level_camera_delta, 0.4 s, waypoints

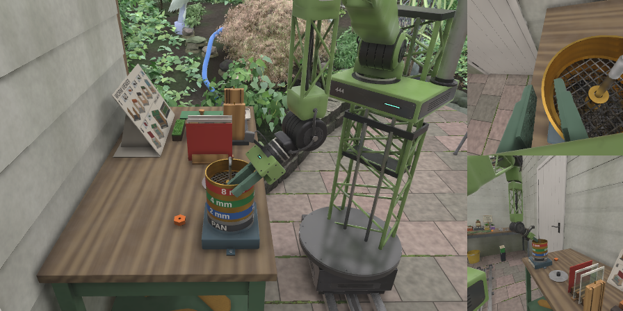R -8 531 740, -76 61 -24, -30 1 95, 26. Base. Camera 1499, 0 50 87, 100 0 0

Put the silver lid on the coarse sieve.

R505475500501500501500 B500499500
